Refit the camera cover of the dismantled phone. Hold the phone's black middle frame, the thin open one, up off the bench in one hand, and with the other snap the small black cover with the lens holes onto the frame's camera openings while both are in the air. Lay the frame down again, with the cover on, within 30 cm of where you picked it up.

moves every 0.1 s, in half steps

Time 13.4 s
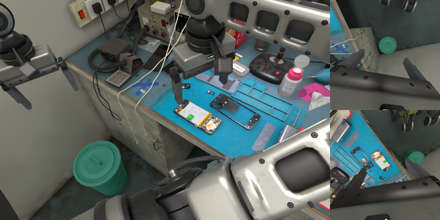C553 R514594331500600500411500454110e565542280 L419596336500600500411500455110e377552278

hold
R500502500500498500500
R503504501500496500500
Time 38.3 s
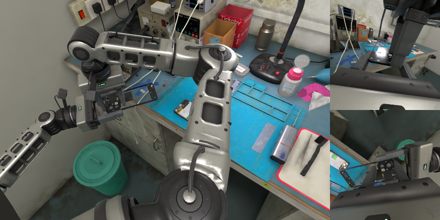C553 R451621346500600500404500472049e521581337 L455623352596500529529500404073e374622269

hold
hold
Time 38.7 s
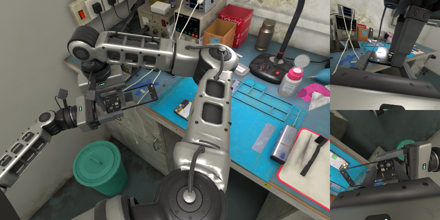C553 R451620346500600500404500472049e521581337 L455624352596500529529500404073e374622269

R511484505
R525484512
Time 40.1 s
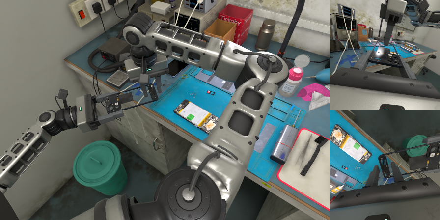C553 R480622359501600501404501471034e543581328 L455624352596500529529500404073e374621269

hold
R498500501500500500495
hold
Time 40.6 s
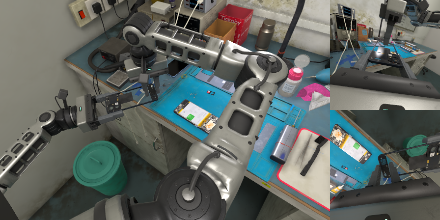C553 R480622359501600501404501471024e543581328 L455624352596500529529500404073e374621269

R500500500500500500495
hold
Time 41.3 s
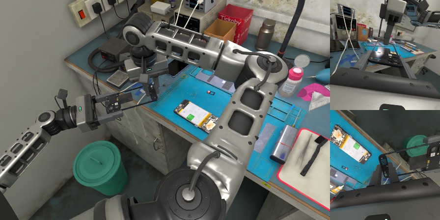C553 R480622359501600501404501471020e543581328 L454624351596500529529499404073e374621269

hold
hold
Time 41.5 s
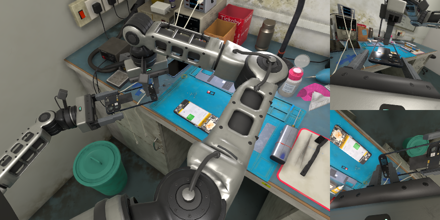C553 R480622359501600500404501471020e543581328 L454624351596500529529500404090e374622269

R501500502500500500500 L500500500500500500500
R502500503 L497500499
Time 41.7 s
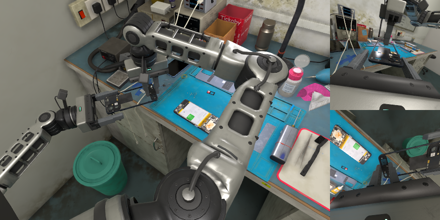C553 R480622359500600500404500471020e543581328 L454624351596500529529500404090e374622269

R507498503 L488500496
R514496503 L473500492
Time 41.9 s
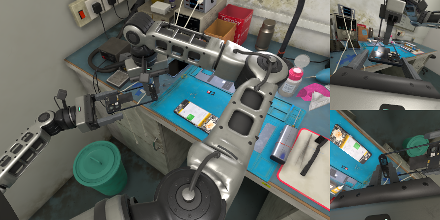C553 R480622359501600500404501471020e543581328 L454624351596500529529500404090e374622268

R524494503500502500500 L457500486
R540498502500508500500 L445500484
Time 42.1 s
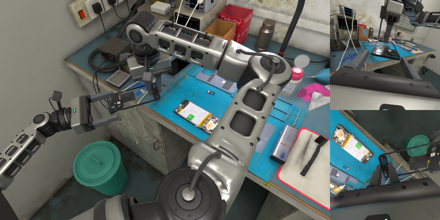C553 R483622359501600500404501472020e545581327 L449624350596500529529500404090e371622266

R555506496500516500500 L442500482
R573516489500526500500 L451500485
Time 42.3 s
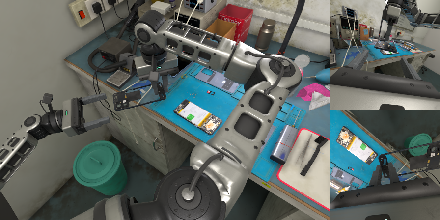C553 R488622359501600500403501477020e549581323 L443624348596500529529500404090e367622264

R585524483500534500500 L466500489
R592528478500538500500 L481500494
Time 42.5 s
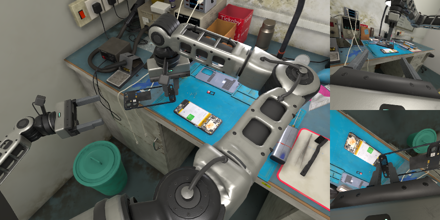C553 R497625357501600500401501489020e556581317 L439624347596500529529500404090e365622262

R592528479500540500500 L492500498
R592526479499540498500
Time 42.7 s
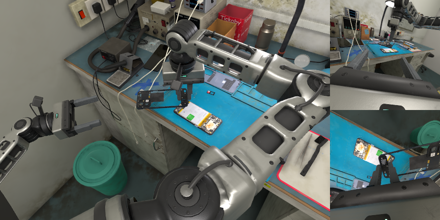C553 R507628355500600500400500504020e563581310 L438624346596500529529500404090e364622261

R592526479499538498500
R592526479500538500500
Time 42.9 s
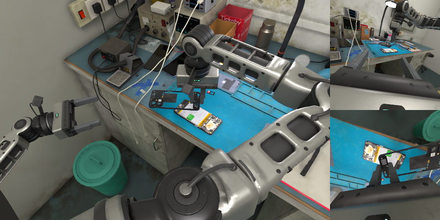C553 R517630353501600500402501518020e568579302 L438624347596500529529500404090e364622262

R592528479500538500500
R592528479500538500500e530492431
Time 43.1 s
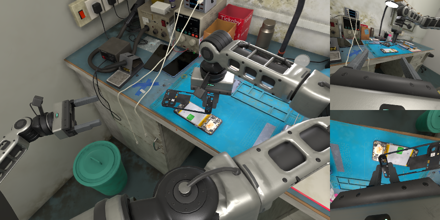C553 R524633351501600500404501528020e571578294 L438624347596500529529500404090e364622262

R592528479502538499500
R592526479502540499500
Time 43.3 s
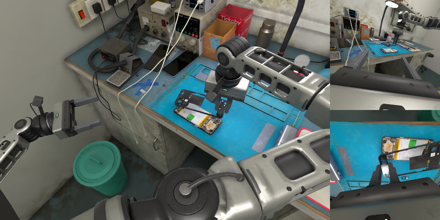C553 R536636348501600500411501545020e574577287 L438624347596500529529500404090e364622262

R592526479500540500500
R586528480500536500500
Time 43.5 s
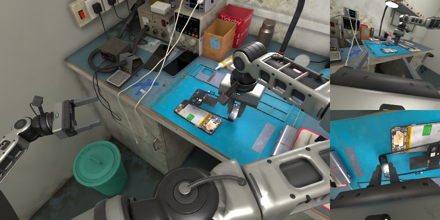C553 R546639346501600500418501558020e576575281 L438624347596500529529500404090e364622262

R575530483500530500500
R554528487500522500500
